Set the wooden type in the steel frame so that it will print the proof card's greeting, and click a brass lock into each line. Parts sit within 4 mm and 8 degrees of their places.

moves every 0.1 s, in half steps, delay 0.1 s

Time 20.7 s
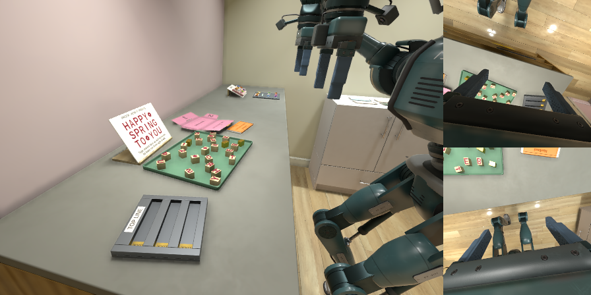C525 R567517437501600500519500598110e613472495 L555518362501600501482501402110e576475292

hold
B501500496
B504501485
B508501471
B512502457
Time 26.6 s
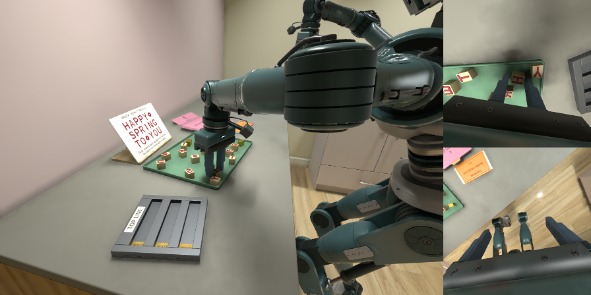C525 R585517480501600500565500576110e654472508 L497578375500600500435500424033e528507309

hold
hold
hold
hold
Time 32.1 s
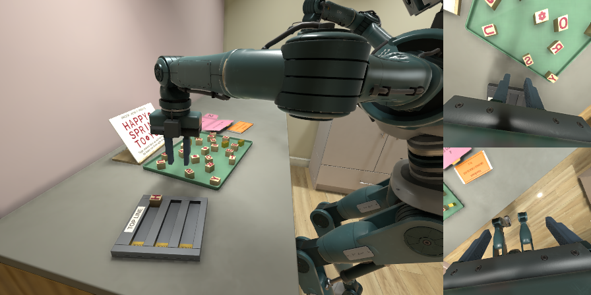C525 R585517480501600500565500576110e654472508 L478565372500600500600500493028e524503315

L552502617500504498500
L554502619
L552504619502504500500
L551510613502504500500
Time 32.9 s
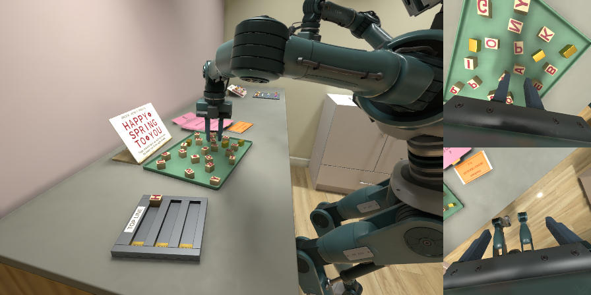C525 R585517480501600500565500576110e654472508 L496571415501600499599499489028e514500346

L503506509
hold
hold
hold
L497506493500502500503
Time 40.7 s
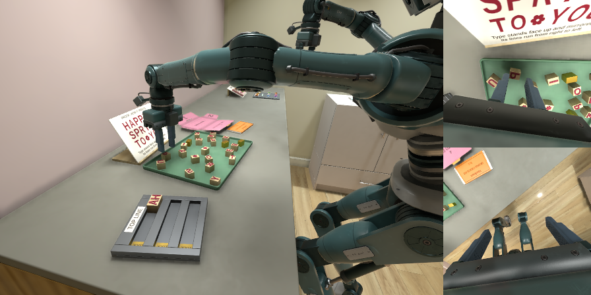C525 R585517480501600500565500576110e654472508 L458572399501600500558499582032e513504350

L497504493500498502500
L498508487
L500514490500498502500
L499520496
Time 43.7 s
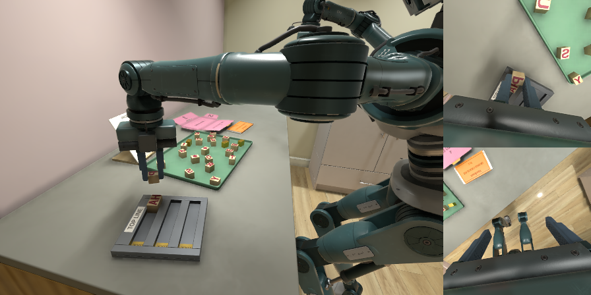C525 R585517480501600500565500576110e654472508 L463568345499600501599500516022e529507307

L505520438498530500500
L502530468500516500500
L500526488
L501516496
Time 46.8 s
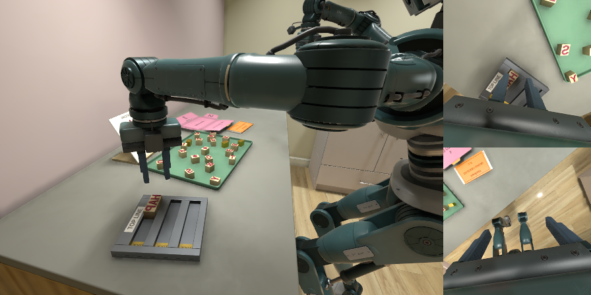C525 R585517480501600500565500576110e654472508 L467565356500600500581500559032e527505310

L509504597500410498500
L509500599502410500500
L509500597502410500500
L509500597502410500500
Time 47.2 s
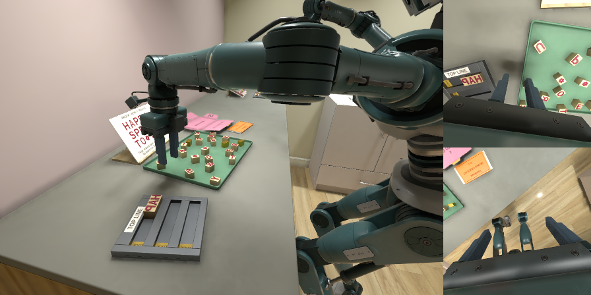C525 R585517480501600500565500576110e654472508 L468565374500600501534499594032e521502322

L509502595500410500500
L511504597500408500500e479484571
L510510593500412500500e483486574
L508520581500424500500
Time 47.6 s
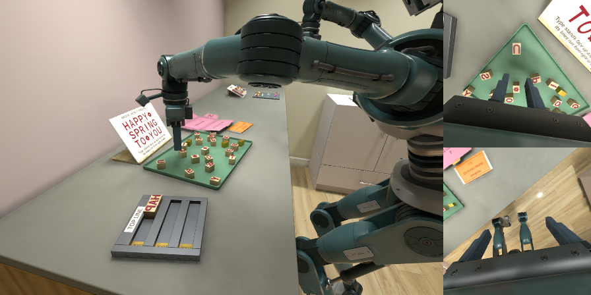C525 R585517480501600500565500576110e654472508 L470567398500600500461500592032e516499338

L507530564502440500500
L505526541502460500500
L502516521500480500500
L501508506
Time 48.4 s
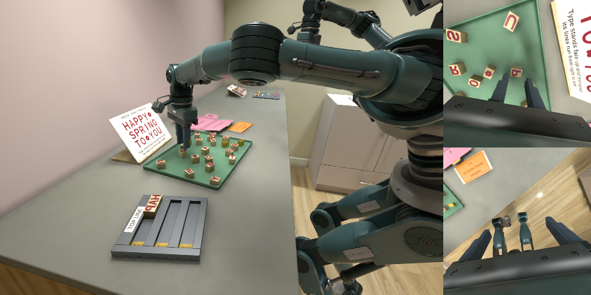C525 R585517480501600500565500576110e654472508 L470572405500600501438500579032e514501347

L499508496
L497516491500498500500
L499524494
L501524496
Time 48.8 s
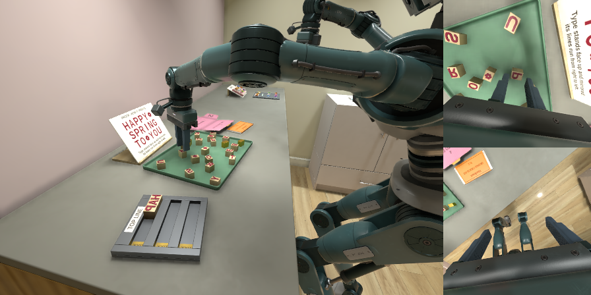C525 R585517480501600500565500576110e654472508 L470575404500600501438499578032e514502346

L500520500
L500512500
hold
hold
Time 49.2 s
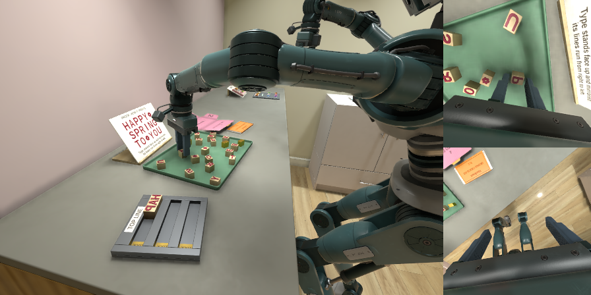C525 R585517480501600500565500576110e654472508 L470578404500600501438500578032e514503347

L500500500500500500479
hold
hold
hold
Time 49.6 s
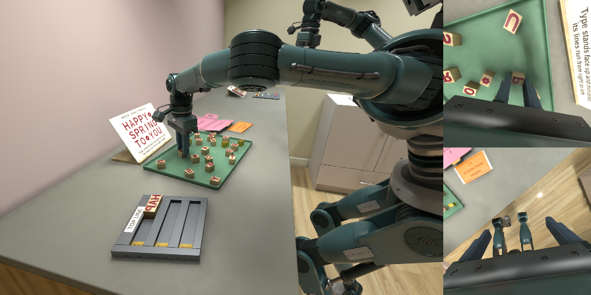C525 R585517480501600500565500576110e654472508 L470578404500600501438499578023e514504347

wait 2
L500494500
L500486500
L500468498500502500500
L499456492500506500500
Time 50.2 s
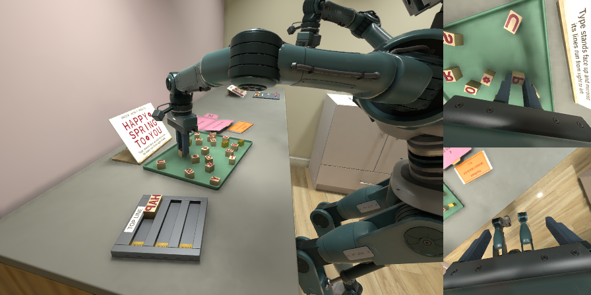C525 R585517480501600500565500576110e654472508 L470576404500600500438500578022e514502346

L496458475500520500500
L494468456498538500500
L494484434498556500500
L492494417500570502500
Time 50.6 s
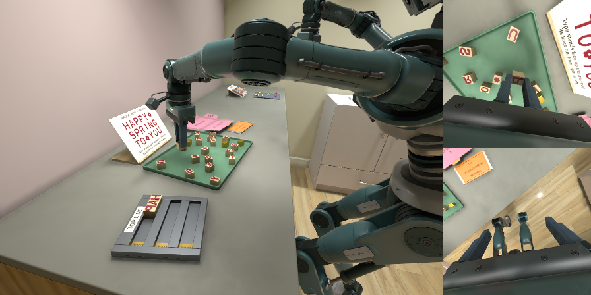C525 R585517480501600500565500576110e654472508 L470568397500600500456500590022e516500338

L492498409500576500500e518502432
L490500407498580500500
L490500407498582500500
L490500407498582500500
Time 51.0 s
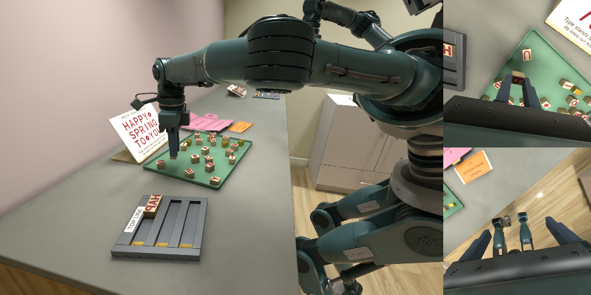C525 R585517480501600500565500576110e654472508 L468568377500600500513500599022e520502323

L490498407500582500500
L492498407500582500500
L490500407498582500500
L490500407498582500500
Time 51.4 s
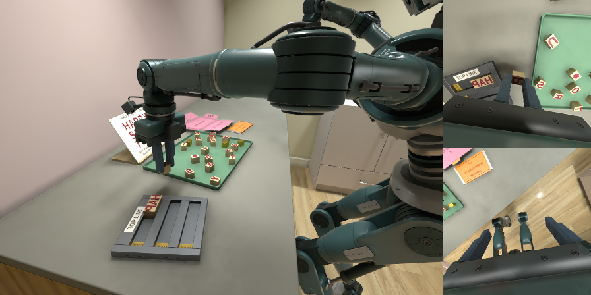C525 R585517480501600500565500576110e654472508 L467567357500600500568500573022e527506311

L490500407498580500500
L492500409498580500500
L494504420498570500500
L494510434498560500500
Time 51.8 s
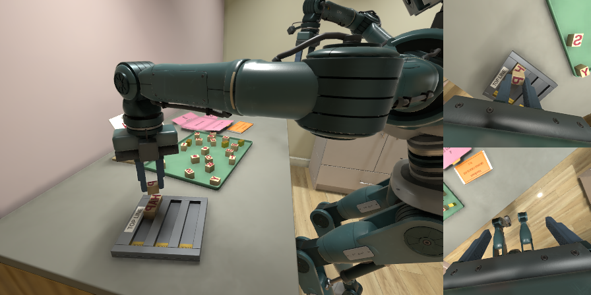C525 R585517480501600500565500576110e654472508 L465567337500600500598500522022e532508303

L495520459500540500500
L498528477500520500500
L500526490500508500500
L500518498
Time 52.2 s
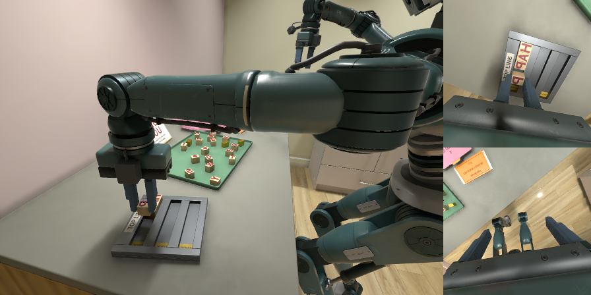C525 R585517480501600500565500576110e654472508 L464572328500600500600500497022e534510302

L500508502
hold
hold
hold
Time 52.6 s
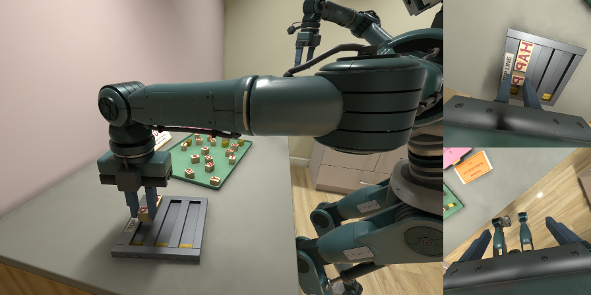C525 R585517480501600500565500576110e654472508 L464574328500600500600500497022e533510302

L500502502
L501506504500502498500
L503508505
L502510502498500498500
L500510502
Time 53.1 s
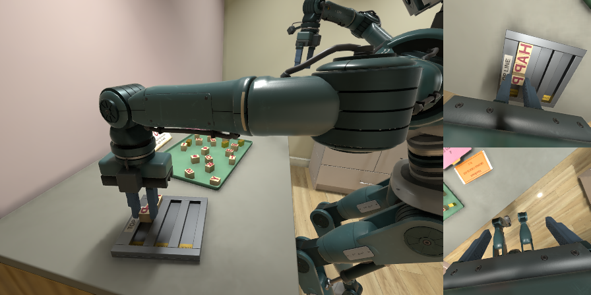C525 R585517480501600500565500576110e654472508 L465576329501600499600499496022e533510303

L500510502
L500510502
L501508504
L502506502500500500510
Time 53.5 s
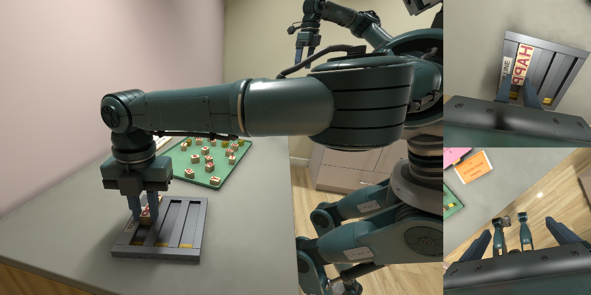C525 R585517480501600500565500576110e654472508 L465577330501600499600499496022e532510303

hold
hold
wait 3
L498494500
L500484502
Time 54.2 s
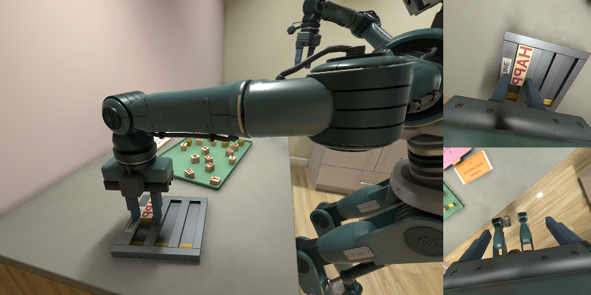C525 R585517480501600500565500576110e654472508 L465578330501600499600499496032e532510303

L507466507500502500500
L516450515500504500500
L534450535500512500500
L553462554500518500500
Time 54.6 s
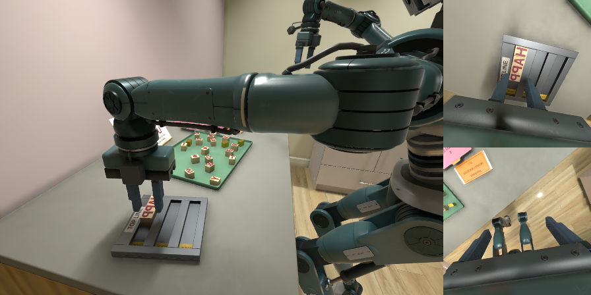C525 R585517480501600500565500576110e654472508 L467569332501600500600499494032e534510301

L569478569500522502500
L579494579500524500500
L581504582500526498500
L581510584502526500500
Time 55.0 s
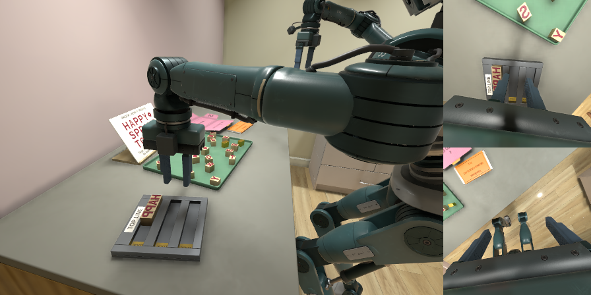C525 R585517480501600500565500576110e654472508 L483566348500600499597499476032e537510298

L572520574502524500500
L559530557500518498500
L536528539500512498500
L517518519
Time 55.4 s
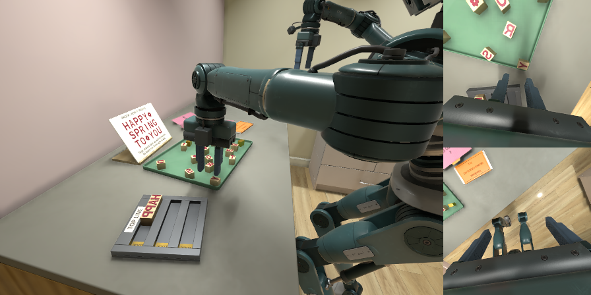C525 R585517480501600500565500576110e654472508 L497571363500600499592500460032e535510300

L507508507
hold
hold
hold
L498510498502506500500
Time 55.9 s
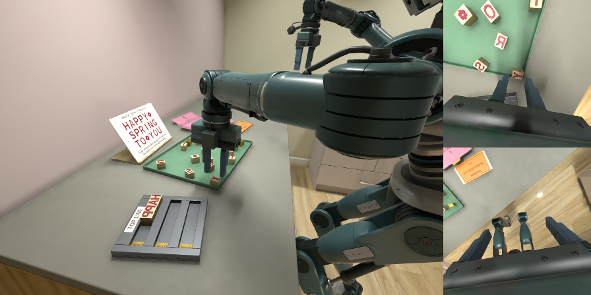C525 R585517480501600500565500576110e654472508 L498572364500600499592500460032e535510301

L499520496502510500500
L499526496
L500524498500502500500
L500520500
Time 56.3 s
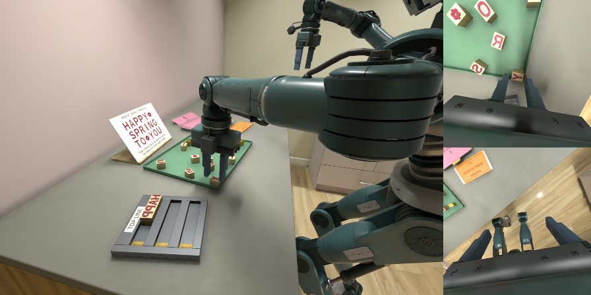C525 R585517480501600500565500576110e654472508 L498577363500600500590500456032e535511300

L500514500
L500506500
hold
L500500500500500500479
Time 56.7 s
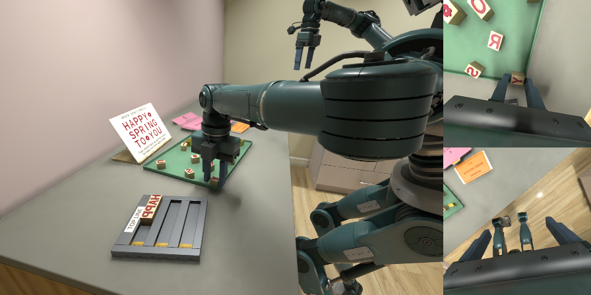C525 R585517480501600500565500576110e654472508 L498578364500600500590500456032e535511300

hold
hold
hold
hold
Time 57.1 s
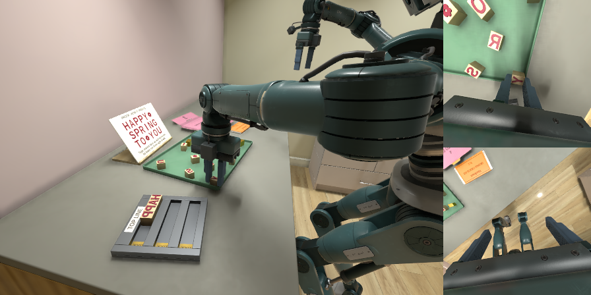C525 R585517480501600500565500576110e654472508 L498578364500600500590500456023e535511300

hold
L500494500
L500484500
L498468498
L492456490500498500500
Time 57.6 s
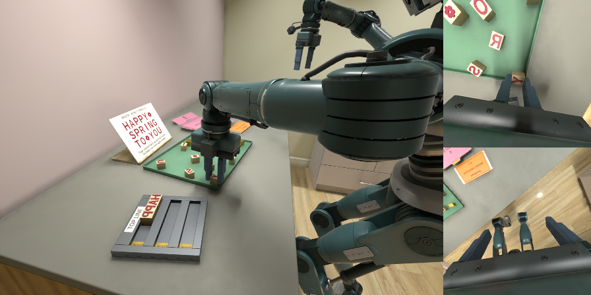C525 R585517480501600500565500576110e654472508 L497573363500600500590500456023e535511300

L475458471500492500500
L456470449500484500500
L437484424500476500500
L420494404500470500500
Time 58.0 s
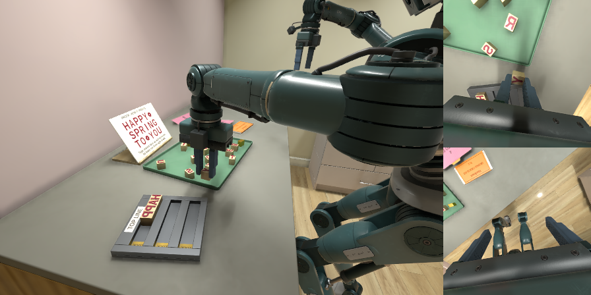C525 R585517480501600500565500576110e654472508 L489568353500600501594500466023e538511297

L411498397500468500500
L413502397498470500500
L423504409498472502500
L436510428498478502500
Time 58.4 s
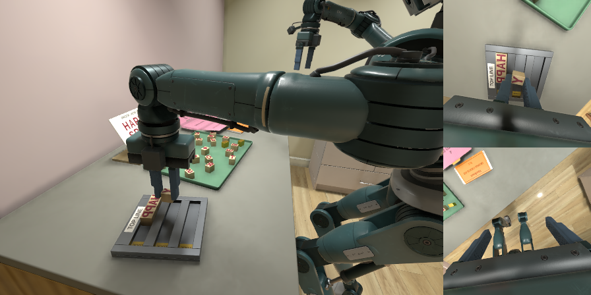C525 R585517480501600500565500576110e654472508 L469568329501600501600499491023e537510298

L458520452498486502500
L478530476500492502500
L492528490
L496516499
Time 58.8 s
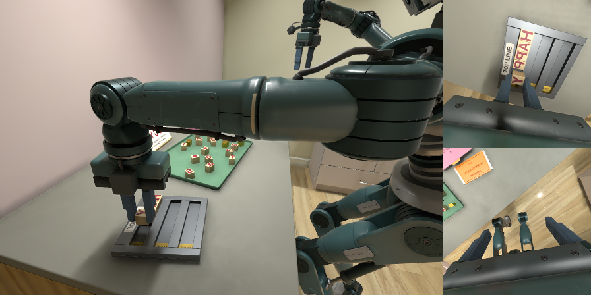C525 R585517480501600500565500576110e654472508 L465573323500600500600500496023e535511300

L500508502
hold
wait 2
L500500502
L499504504500500498500
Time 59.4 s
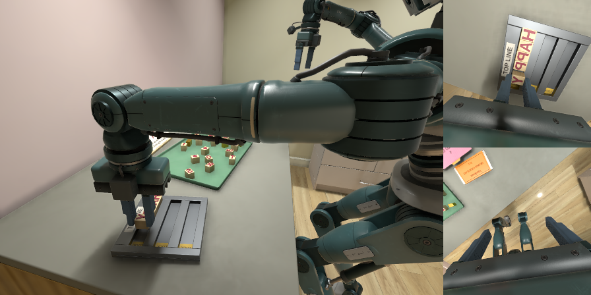C525 R585517480501600500565500576110e654472508 L465574323500600500600500496023e535511300

L499508506
L499510504
L500510502
L500510500
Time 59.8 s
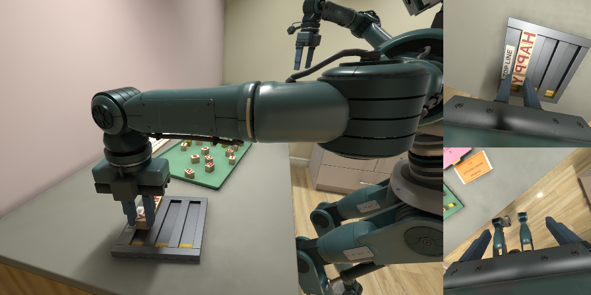C525 R585517480501600500565500576110e654472508 L464576324501600500600499496023e534511301

L500510502
L501508504
L501506504500500500510
hold
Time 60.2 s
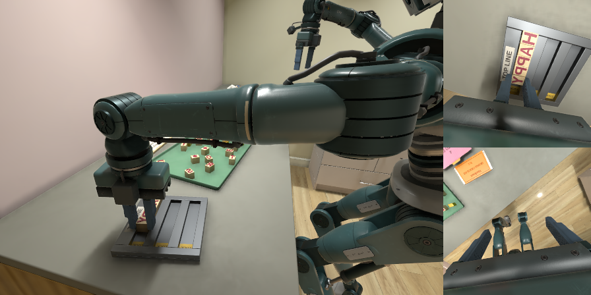C525 R585517480501600500565500576110e654472508 L464577325500600500600500496023e534511302

hold
hold
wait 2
L500494500
L500484500
